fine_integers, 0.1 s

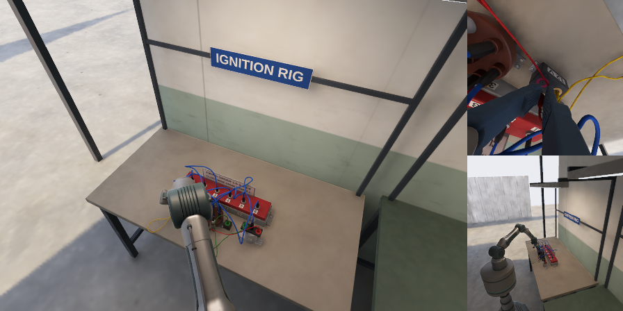R 709 266 85, 32 8 -94, -6 100 7, 8. Base. Camera 14 11 1179, 70 4 -71, 7 -100 2
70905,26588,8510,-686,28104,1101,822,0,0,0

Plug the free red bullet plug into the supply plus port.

70866,26447,8252,-3157,28098,1509,17,-5,-16,-1
